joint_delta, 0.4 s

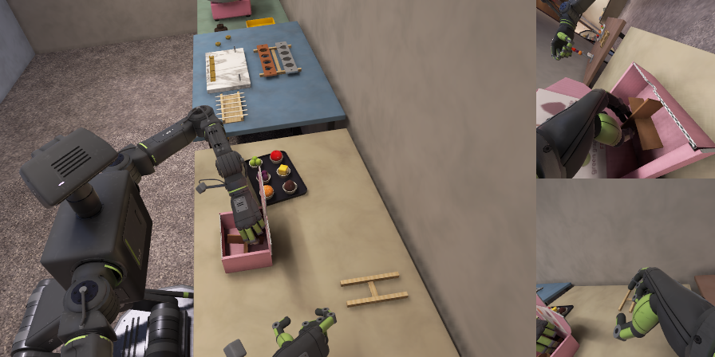R joints 86 84 -68 92 142 -49 9, 493 -343 218, 13 86 -49, 97 0 26, 32, tips 16 14 109, 15 79 109, 6 43 74, -10 40 66, -21 39 60. L joints 93 39 -85 118 90 -50 -15, 412 -2 44, 27 -10 -96, 2 100 -10, 15, tips 15 -32 125, 24 -62 126, 7 -62 125, -10 -40 66, -21 -39 59. Torso joints 222. Base. Camera 435 -677 923, 4 72 -69, 99 -14 -8

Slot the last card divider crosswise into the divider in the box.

R500500500500500500500501t500500500i500500500m500500500r500500499l500500500 L505497499499499494502488t500494500i500507500m500505500r500500500l501500500 B500500500
